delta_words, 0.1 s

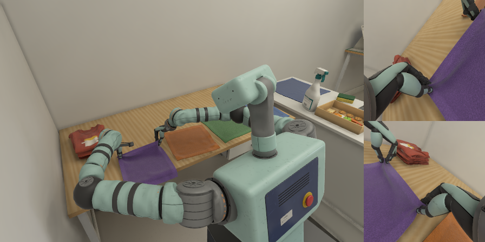R -153 702 873, -21 95 -24, -76 0 65, 0, tips 12 32 105, 18 41 105, 4 41 105. L -332 702 781, 0 100 0, 32 -1 -95, 0, tips 13 -31 105, 18 -42 106, 5 -42 104. Base. Camera 1523, -2 55 84, 100 4 0

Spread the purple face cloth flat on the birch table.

R right 0 tipaway 0t505536479i496477486m501488493 L right 0 tipaway 0t504465481i497525486m499508495 B500500500
